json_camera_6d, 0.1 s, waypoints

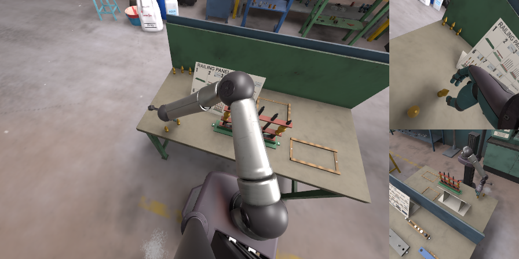R -109 -79 882, 0 46 89, 31 -84 44, 35, tips 15 22 124, 24 72 125, 6 72 125, -10 40 67, -22 39 60. Base. Head 25 62. Camera 834, 0 -47 -88
{"arm": {"position": [-0.109, -0.079, 0.882], "rotation": [-0.950, -0.278, 0.146, 0.314, -0.842, 0.438], "gripper": 0.035, "thumb": [0.015, 0.022, 0.124], "index": [0.024, 0.072, 0.125], "middle": [0.006, 0.072, 0.125], "ring": [-0.010, 0.040, 0.067], "little": [-0.022, 0.039, 0.060]}, "base": [0.000, 0.000, 0.000], "head": [0.430, 1.082]}

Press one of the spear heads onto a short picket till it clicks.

{"arm": {"position": [-0.108, -0.059, 0.921], "rotation": [-0.951, -0.280, 0.132, 0.309, -0.846, 0.435], "gripper": 0.035, "thumb": [0.015, 0.022, 0.124], "index": [0.024, 0.072, 0.125], "middle": [0.006, 0.072, 0.125], "ring": [-0.010, 0.040, 0.066], "little": [-0.021, 0.039, 0.059]}, "base": [0.000, 0.000, 0.000], "head": [0.413, 1.077]}
